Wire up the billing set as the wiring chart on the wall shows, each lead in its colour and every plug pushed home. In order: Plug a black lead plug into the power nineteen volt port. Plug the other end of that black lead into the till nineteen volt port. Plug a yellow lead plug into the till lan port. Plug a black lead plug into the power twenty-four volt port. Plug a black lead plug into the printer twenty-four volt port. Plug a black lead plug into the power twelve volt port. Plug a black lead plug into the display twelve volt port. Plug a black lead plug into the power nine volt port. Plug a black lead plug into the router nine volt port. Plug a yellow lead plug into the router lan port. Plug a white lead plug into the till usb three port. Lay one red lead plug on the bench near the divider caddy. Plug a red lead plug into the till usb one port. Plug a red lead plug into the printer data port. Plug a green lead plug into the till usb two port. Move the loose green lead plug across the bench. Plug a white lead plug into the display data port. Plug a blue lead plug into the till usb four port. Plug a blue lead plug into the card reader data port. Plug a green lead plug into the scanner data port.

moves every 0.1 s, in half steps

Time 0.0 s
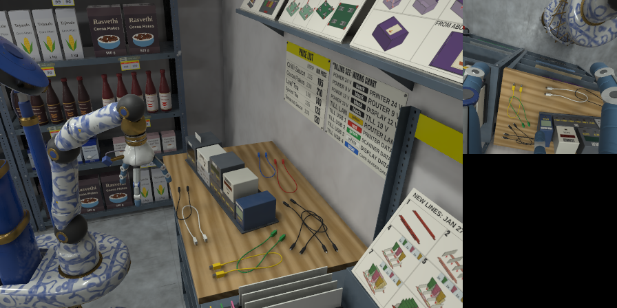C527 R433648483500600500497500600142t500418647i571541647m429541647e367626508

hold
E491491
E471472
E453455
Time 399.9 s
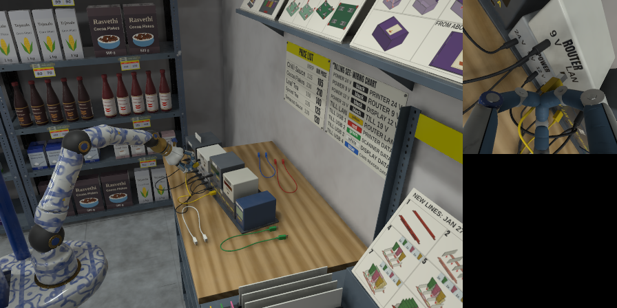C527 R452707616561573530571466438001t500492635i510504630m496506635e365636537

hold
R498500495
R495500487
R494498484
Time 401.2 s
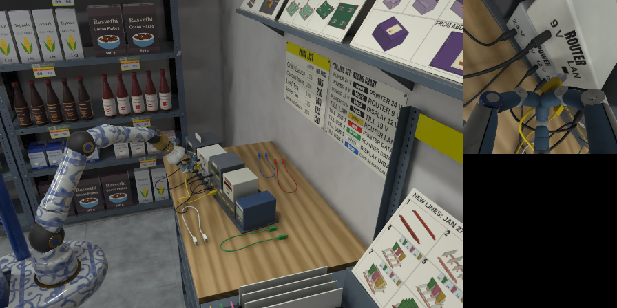C527 R453708615558579520570464438001t500492635i510504630m496506635e368639540

R513504511490506506500
R511500505
R507498503
R507500503
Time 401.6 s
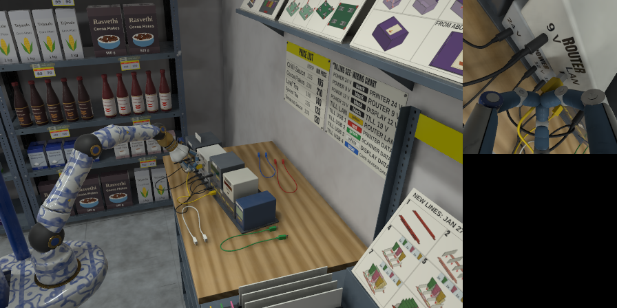C527 R455709616556582514569464437001t500492635i510504630m496506635e371643544

R509500504
R511498505
Ri497500499m509491492
Rt500509494m510491492
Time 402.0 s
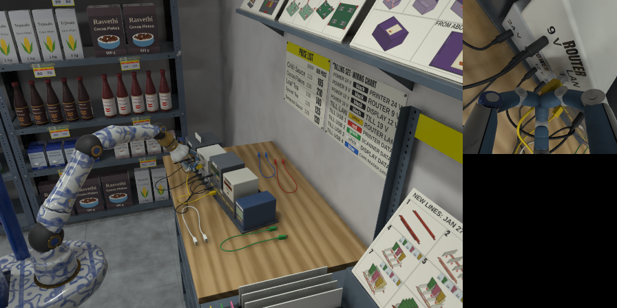C527 R456709617556582514569464438001t500492635i509504630m496505635e371644545

Ri496499498m511490491
Rt500510493i495499497m512490490
R509500500t500511492i494498496m513489488
R500500496501494503500i494498497
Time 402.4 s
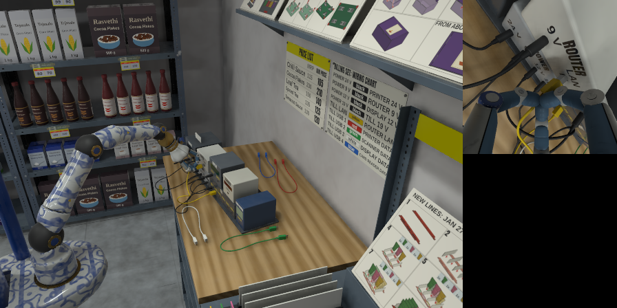C527 R456709617556582514569464438001t500492635i509504630m496505635e371644545

R493500492502488505500m513489489
R496500494503490504500
R504500500t500508494i497500498m510491491
R507500503t500506496i499501500m508492494
